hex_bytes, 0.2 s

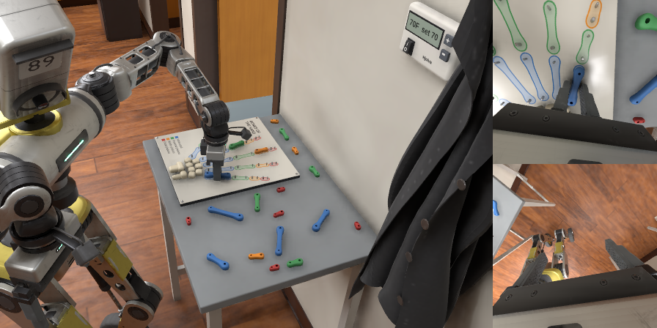R -281 615 442, 0 100 0, -24 0 -97, 110. L -72 883 1045, 0 100 0, -4 0 -100, 20. Base. Camera 910, 1 63 78, 100 -1 0

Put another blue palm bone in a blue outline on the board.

800800800800800800000802827725800800800D12800800800
